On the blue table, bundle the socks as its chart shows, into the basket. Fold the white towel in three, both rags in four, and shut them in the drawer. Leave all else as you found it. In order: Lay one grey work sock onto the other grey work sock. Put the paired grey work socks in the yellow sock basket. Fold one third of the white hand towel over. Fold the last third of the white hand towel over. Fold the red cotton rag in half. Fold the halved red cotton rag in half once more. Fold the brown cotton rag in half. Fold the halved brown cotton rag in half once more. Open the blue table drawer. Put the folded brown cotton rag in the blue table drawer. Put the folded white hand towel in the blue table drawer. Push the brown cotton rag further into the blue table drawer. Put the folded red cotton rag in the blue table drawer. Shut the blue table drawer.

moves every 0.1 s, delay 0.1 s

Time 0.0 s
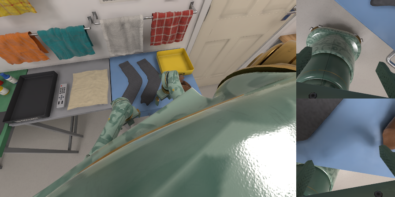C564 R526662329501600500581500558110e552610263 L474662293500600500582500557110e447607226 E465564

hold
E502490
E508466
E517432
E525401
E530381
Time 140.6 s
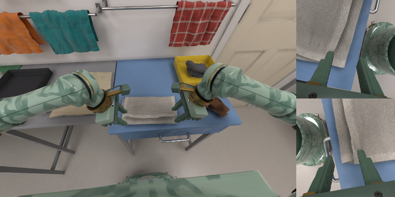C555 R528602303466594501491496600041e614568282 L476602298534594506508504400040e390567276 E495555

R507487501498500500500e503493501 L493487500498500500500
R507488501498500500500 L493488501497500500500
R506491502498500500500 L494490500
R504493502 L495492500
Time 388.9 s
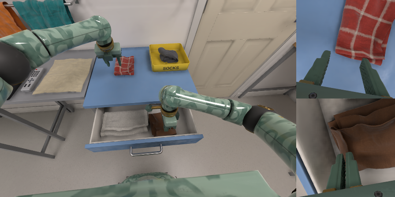C555 R522636300502597477491523597004e590583290 L453601378498597526600500509052e420538301 E495555

R503488501
R501493500
hold
hold
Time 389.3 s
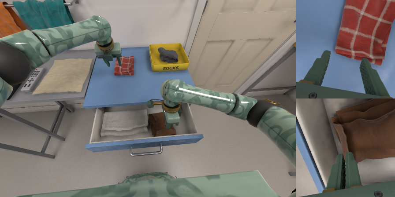C555 R523630301502597477491524597004e591579292 L453601378498597526600500509052e420538301 E495555

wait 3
R502495498501500500522
R505489496502500500500
R507481494503500500500e510491501
R509476493503500500500e512488502
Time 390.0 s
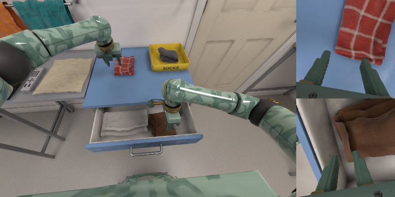C555 R524628300502597478491522597026e592578293 L453601378498597526600500509052e420538301 E495555

R510473492504500500500
R511472492504500500500
R510472491504500500500
R509474491504500500500
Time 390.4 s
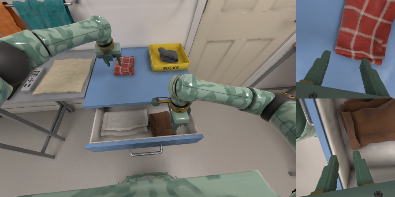C555 R528617297502599484491516598026e598571294 L453601378498597526600500509052e420538301 E495555

R508479493503500500500
R506485495
R503492497500500500500
hold
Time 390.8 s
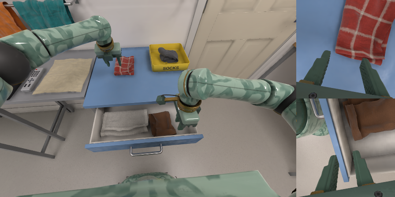C555 R531608294501599488491512599026e602564295 L453600378498597526600500509052e420538301 E495555

R500500499
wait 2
B503500500
B507500500
B511500500
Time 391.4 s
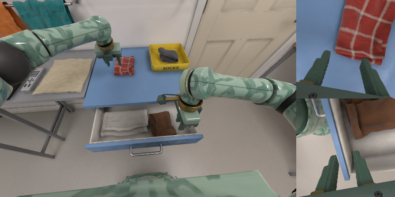C555 R532608294501599488491512599026e602563296 L453600378498596526600500509052e420538301 E495555

B515500500
B518500499
B520500499
B520500499
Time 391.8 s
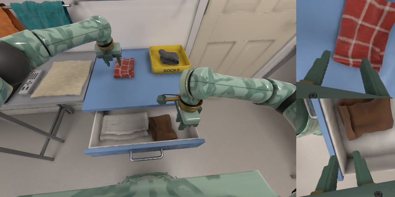C555 R532608294501599488491512599026e602563295 L453600378498597526600500509052e420538301 E495555

B520500500
B518500500
B515500500
B511500500
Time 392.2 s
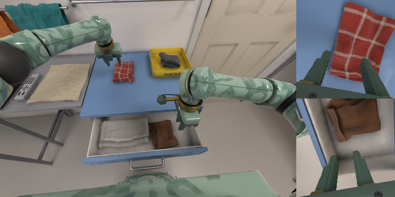C555 R532608294501599488491512599026e602563296 L453601378498597526600500509052e420538301 E495555

B506500500
hold
hold
L500502500
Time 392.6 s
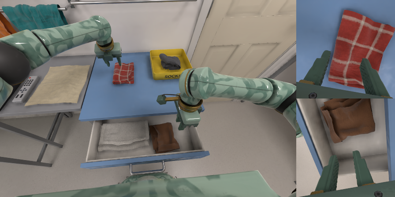C555 R532608294501599488491512599026e602563295 L453601378498597526600500509052e420538300 E495555

L499507501
L499511502
L499513502
L500515501
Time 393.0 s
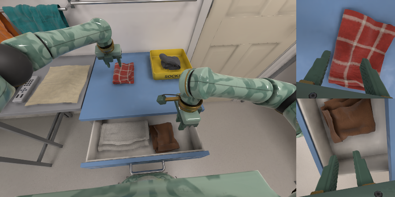C555 R532608294501599488491512599026e602563295 L453603378498597526600500509052e421539301 E495555

L500517501
L499518501
L499517500
L500516499
